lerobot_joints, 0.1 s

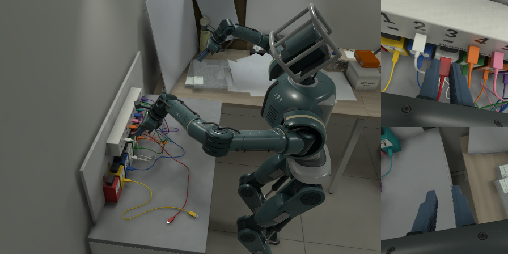R joints 36 78 -11 117 74 -87 28, 461 -408 260, 57 -1 -82, 0 -100 1, 22. L joints 104 26 -105 80 71 -62 62, 657 129 203, 61 0 -80, 0 -100 0, 15. Torso joints 383. Base. Camera 318 1189 1175, 9 -75 -65, -99 -13 2
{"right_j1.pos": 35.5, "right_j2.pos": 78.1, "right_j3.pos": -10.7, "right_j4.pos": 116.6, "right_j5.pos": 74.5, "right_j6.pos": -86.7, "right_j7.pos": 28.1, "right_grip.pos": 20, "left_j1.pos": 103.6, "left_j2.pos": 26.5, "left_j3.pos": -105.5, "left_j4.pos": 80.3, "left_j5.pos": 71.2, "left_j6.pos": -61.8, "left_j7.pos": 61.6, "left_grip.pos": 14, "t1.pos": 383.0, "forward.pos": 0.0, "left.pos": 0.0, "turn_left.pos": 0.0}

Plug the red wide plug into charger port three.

{"right_j1.pos": 35.5, "right_j2.pos": 78.1, "right_j3.pos": -10.7, "right_j4.pos": 116.6, "right_j5.pos": 74.5, "right_j6.pos": -86.7, "right_j7.pos": 28.1, "right_grip.pos": 20, "left_j1.pos": 103.2, "left_j2.pos": 26.2, "left_j3.pos": -105.4, "left_j4.pos": 79.3, "left_j5.pos": 71.1, "left_j6.pos": -61.4, "left_j7.pos": 61.1, "left_grip.pos": 0, "t1.pos": 383.0, "forward.pos": 0.0, "left.pos": 0.0, "turn_left.pos": 0.0}
